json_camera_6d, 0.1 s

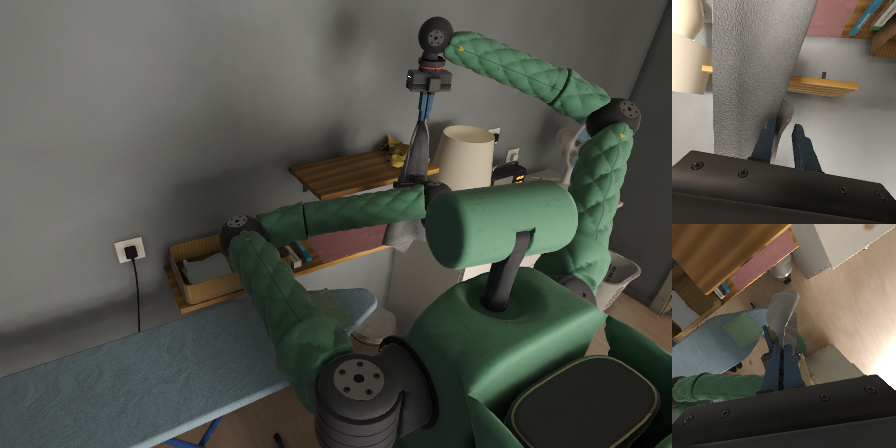R 246 -303 1208, -4 85 53, 98 -6 17, 3. L 197 -117 1298, -29 -26 92, -96 6 -28, 24. Base. Camera 975, 4 -85 -53
{"right": {"position": [0.246, -0.303, 1.208], "rotation": [-0.175, -0.528, 0.831, 0.984, -0.061, 0.169], "gripper": 0.003}, "left": {"position": [0.197, -0.117, 1.298], "rotation": [-0.019, 0.965, 0.262, -0.957, 0.058, -0.284], "gripper": 0.024}, "base": [0.000, 0.000, 0.000]}

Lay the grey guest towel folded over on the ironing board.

{"right": {"position": [0.246, -0.303, 1.208], "rotation": [-0.173, -0.528, 0.831, 0.984, -0.059, 0.167], "gripper": 0.000}, "left": {"position": [0.197, -0.118, 1.300], "rotation": [-0.019, 0.964, 0.263, -0.957, 0.059, -0.283], "gripper": 0.024}, "base": [0.000, 0.000, 0.000]}
